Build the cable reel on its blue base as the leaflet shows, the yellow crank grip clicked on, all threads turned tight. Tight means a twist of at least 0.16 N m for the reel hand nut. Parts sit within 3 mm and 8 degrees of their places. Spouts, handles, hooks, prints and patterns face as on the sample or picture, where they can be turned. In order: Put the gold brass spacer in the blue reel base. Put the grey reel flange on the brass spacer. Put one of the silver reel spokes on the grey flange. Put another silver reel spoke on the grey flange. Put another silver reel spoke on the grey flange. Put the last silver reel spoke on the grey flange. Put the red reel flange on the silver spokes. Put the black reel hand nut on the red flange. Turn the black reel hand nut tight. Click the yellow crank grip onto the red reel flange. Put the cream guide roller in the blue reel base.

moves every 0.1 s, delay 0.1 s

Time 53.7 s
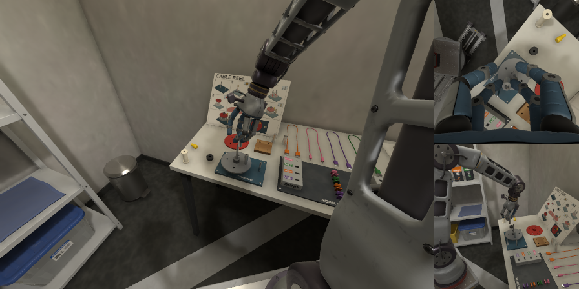C539 R518585360469594487462500592031t518477646i518523646m482513648r482487648e542477288 E490539

R497544496500477500500
R500532497500483500500
R500520499500490500500
R500509500500495500500
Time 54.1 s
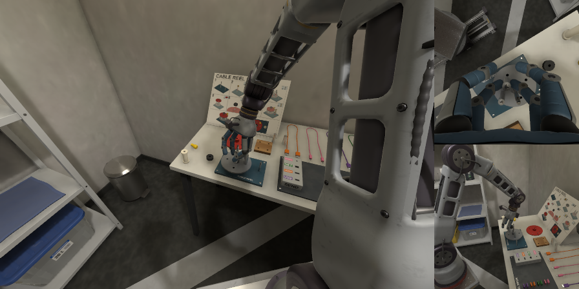C539 R516603358474594477435500576031t518477646i518523646m482513648r482487648e540482301 E490539

hold
hold
hold
hold
R499502499
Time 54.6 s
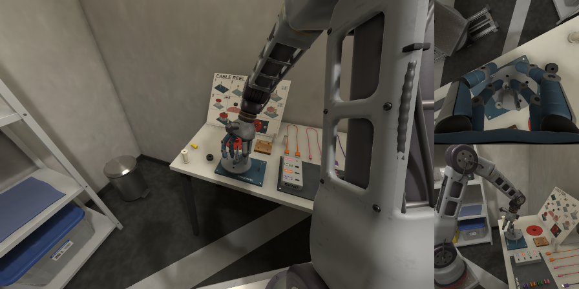C539 R516605358475594476431500573031t518477646i518523646m482513648r482487648e539483303 E490539

R498505498
R497508498
R497508498
R498507499
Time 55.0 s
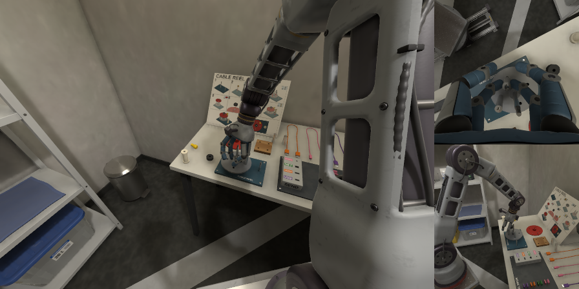C539 R515607357475594476431500573031t518477646i518523646m482513648r482487648e539484303 E490539

R499505499
R500504500
R500503500
hold
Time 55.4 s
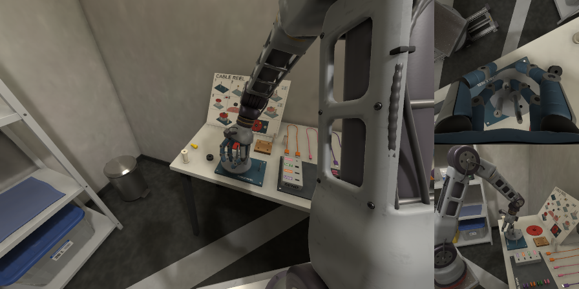C539 R515609357475594476431500573031t518477646i518523646m482513648r482487648e538485305 E490539

hold
hold
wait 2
Rm500514500r500485500
Rm500515499r500485499
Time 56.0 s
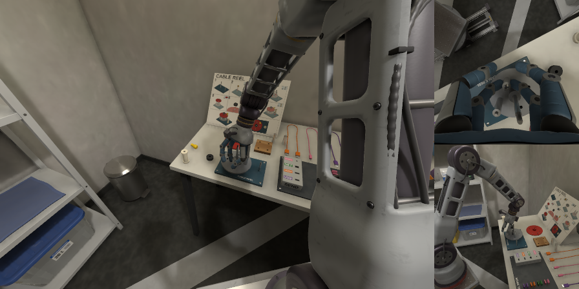C539 R515610357475594476431500573031t518477646i518523646m482513648r482486648e538485305 E490539

Rm500515499r500485498
Rm500511499r500490499
Rm500502500r500499500
Rm500498500r500503501
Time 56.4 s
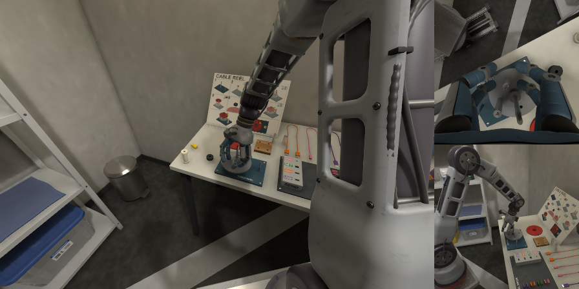C539 R515610357475594476431500573031t518477646i518523646m482528646r482471646e538485305 E490539

hold
Rr500503500
hold
Rm500499500
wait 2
R500494500500502500500m500499500r500502500
